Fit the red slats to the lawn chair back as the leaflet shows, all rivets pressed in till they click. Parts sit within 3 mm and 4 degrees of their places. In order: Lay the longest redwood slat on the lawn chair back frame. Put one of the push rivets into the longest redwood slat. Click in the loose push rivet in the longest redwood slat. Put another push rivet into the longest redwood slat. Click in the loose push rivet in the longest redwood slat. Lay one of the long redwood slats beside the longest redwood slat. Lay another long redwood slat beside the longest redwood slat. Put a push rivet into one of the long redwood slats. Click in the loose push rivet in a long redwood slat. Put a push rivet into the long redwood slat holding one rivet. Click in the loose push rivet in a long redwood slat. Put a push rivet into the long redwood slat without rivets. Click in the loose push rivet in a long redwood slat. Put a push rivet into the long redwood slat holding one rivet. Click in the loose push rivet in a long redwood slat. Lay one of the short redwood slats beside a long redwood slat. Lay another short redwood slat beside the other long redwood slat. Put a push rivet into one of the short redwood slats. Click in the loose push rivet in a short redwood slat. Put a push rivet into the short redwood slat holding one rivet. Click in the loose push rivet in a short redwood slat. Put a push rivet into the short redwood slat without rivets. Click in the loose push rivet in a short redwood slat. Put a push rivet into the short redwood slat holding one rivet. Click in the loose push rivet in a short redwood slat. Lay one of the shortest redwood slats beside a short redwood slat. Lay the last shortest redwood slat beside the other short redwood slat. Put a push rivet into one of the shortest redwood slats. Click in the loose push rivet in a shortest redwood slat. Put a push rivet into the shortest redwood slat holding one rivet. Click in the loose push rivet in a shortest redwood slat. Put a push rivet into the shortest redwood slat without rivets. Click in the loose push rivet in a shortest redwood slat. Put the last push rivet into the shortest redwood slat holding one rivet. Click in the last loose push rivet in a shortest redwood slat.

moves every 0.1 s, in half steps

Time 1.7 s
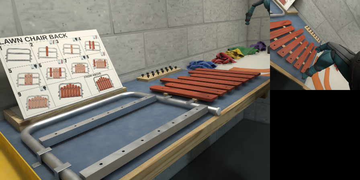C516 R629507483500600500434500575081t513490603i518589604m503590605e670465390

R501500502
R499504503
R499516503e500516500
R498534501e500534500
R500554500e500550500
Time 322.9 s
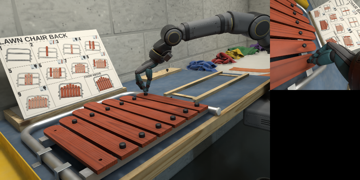C516 R505558448500600501402500520000t512534605i519540605m506541605e610510456

R503478510t500491500i503513502m500512501
R509462529498502501500t500483500i502517501m500516501
R517450554498506501500t500482500i501519500m500517500
R527452589500510500500t500489499m500512499
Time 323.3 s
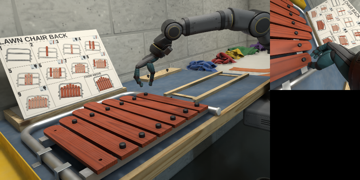C516 R507552453499600500402499522026t512519605i521557606m506558606e611508457

R536464616499514498500i499509498
R542480633499516498500t500498500i499503499m500503500
R545490640500518500500
R546496642500518500500
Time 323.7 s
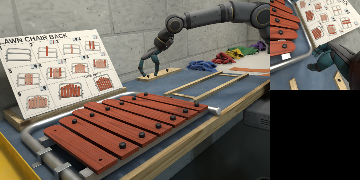C516 R513549474500600500405500530034t512516604i520562605m506563605e617501464

R546498642500518500500
R544500643499518498500
R544500643500516500500
R544500643502516499500
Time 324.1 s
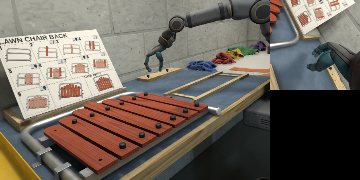C516 R520549497500600500408500539034t512516605i520562605m506563605e621497470

R546498642500516500500
R546498642500518500500
R546500642499518498500
R546500642500518500500
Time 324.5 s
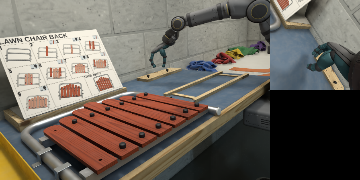C516 R526548517500600500412500547034t512516605i520562605m506563605e623496477

R545500640500518500500
R543500641500518500500
R544498643500518500500
R544498643500516500500
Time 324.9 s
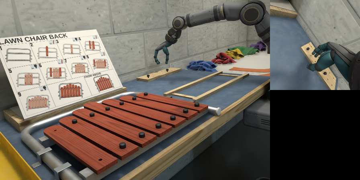C516 R534549542500600499417501556034t512516605i520562605m506563605e622498484

R546500642500516500500
R545508640500516500500
R545518636500518500500
R538536621500516500500
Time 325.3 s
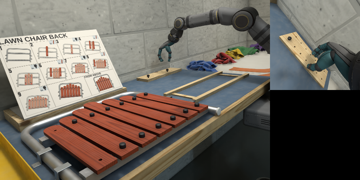C516 R541550565500600499423501564034t512516605i520562605m506563605e620504495

R532552600500512500500
R522556569503508501500
R515548540
R508530516
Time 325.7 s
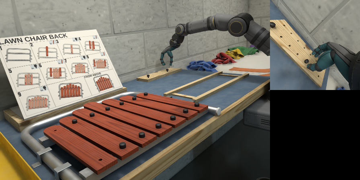C516 R545558576500600500426500567034t512516605i520562605m506563605e618509502

R503516505
R501506502500500500500
R500500500
hold
hold
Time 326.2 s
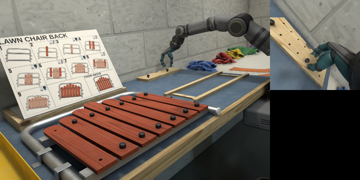C516 R545560576500600500426500567034t512516605i520562605m506563605e618510502

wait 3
R498510496t500506500i500496500m500495500
R497522495t500511500i500491500m500490500e490500489
R497532493t500513500i500489500m500488500e490502489
R498532496t501503500i500499500m500499500
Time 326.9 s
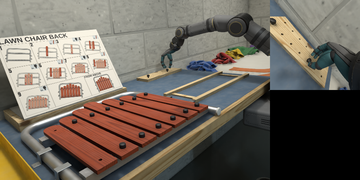C516 R545562575500600500426500567018t512524605i520555605m506555606e617510501

R500524500t501506498i499497499m499497498
R501516502t500503500i500496500m500496500
Rt500503499i500497500m500496500
Rt500505498i500497499m500497499
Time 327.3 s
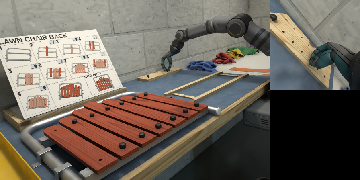C516 R544566575500600500426500567011t513528604i520551605m506551605e617510501

Rt501509497i499497499m500496498
hold
Ri499497499
Ri499496499
